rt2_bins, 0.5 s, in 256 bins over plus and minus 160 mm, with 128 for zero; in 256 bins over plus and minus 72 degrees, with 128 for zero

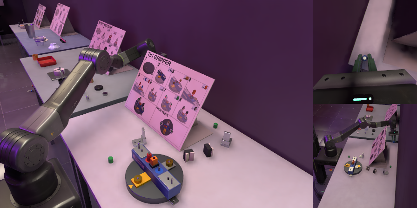R 801 192 47, 16 -47 -87, -95 -32 0, 15. Base. Camera 59 -695 613, 53 68 -51, 79 -61 0

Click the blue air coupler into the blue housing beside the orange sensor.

0 64 187 156 128 128 126 255 128 128 128
